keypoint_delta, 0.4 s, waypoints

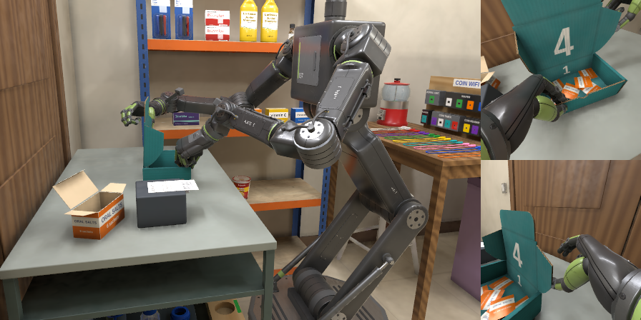R -340 230 1271, -2 65 -76, -72 -54 -44, 58, tips 14 10 124, 24 83 125, 7 83 125, -10 40 66, -21 40 59. L -150 316 1114, -9 89 44, 98 1 18, 0, tips 15 -40 124, 23 -52 125, 6 -52 124, -10 -41 57, -22 -41 52. Base. Camera 372, 0 26 97, 100 -2 0

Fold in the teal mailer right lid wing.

R538502486500500500500500500t503500501i499500499m499500500r500500500l500500500 L500509501508502499499502497t505465480i496520490m499516491r500498499l500499499 B500500500
